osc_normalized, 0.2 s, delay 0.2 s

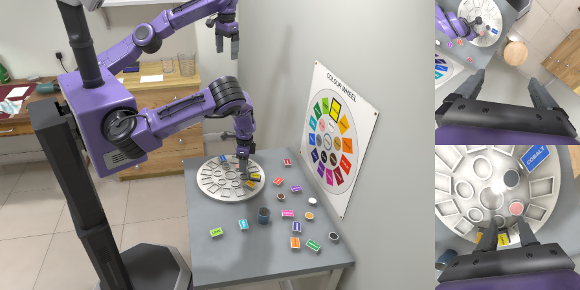R 511 -205 60, 1 0 -100, 73 69 0, 43. L 587 23 468, 0 0 -100, 0 100 0, 94. Base. Camera -88 -954 864, 43 69 -59, 84 -55 -3

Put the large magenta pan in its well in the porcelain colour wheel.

[0.002, -0.279, 0.000, 0.010, 0.007, 0.038, 0.09, 0.000, 0.000, 0.000, 0.000, 0.000, 0.000, -1.00, 0.000, 0.000, 0.000]
